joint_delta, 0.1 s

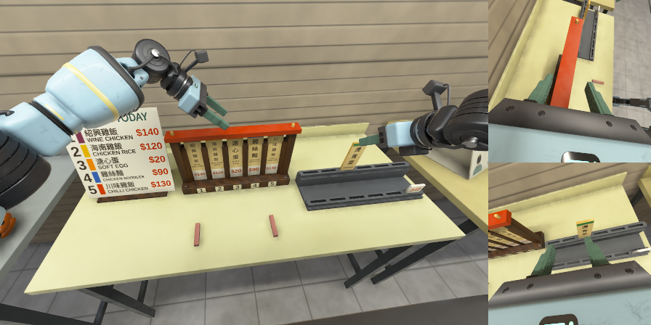R joints 120 82 -93 123 -118 61 48, 520 -397 1066, 70 0 -72, 1 -100 0, 56. L joints 112 15 -78 55 -63 71 -53, 638 -4 1092, 2 -71 -71, -100 -2 0, 62. Torso joints 448. Base. Head -7 44. Camera 172 -10 1365, 71 -8 -70, -11 -99 0

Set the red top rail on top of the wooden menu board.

R500500500500500501500500 L501607496669483448605500 B500500500
